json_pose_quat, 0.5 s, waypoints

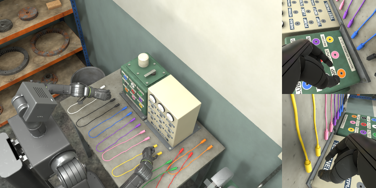R 497 -229 44, 80 -8 -60, 10 99 0, 12, tips 13 21 105, 13 56 106, 5 37 63, -9 34 56, -18 33 50. L 473 197 146, 67 32 -67, -42 91 0, 12, tips 13 -22 105, 13 -56 105, 5 -36 62, -8 -34 56, -18 -32 50. Base. Camera 74 -689 1464, 35 47 -81, 80 -60 -1
{"right": {"position": [0.497, -0.229, 0.044], "rotation": [0.446, 0.046, 0.893, -0.021], "gripper": 0.012, "thumb": [0.013, 0.021, 0.105], "index": [0.013, 0.056, 0.106], "middle": [0.005, 0.037, 0.063], "ring": [-0.009, 0.034, 0.056], "little": [-0.018, 0.033, 0.050]}, "left": {"position": [0.473, 0.197, 0.146], "rotation": [0.398, -0.196, 0.892, 0.089], "gripper": 0.012, "thumb": [0.013, -0.022, 0.105], "index": [0.013, -0.056, 0.105], "middle": [0.005, -0.036, 0.062], "ring": [-0.008, -0.034, 0.056], "little": [-0.018, -0.032, 0.050]}, "base": [0.000, 0.000, 0.000]}

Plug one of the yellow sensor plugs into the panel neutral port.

{"right": {"position": [0.500, -0.230, 0.038], "rotation": [0.446, 0.045, 0.894, -0.021], "gripper": 0.009, "thumb": [0.012, 0.024, 0.104], "index": [0.013, 0.055, 0.105], "middle": [0.005, 0.036, 0.062], "ring": [-0.009, 0.034, 0.055]}, "left": {"position": [0.473, 0.197, 0.147], "gripper": 0.008, "thumb": [0.013, -0.025, 0.104], "index": [0.013, -0.054, 0.105], "ring": [-0.009, -0.034, 0.056]}}
